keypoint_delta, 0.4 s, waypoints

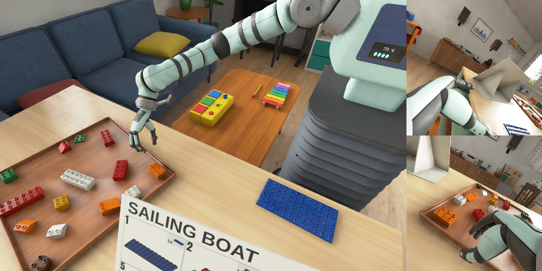R -174 508 474, 23 95 -21, -68 0 -73, 30, tips 13 18 105, 18 60 106, 4 60 105. L 561 438 113, -89 16 43, 43 -5 90, 81, tips 13 10 103, 18 -89 104, 3 -89 105. Base. Camera 549, 0 70 71, 100 0 0

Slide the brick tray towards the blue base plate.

R504520498490503499496503508t500502500i500498500m500497500 L500500500 B500500500
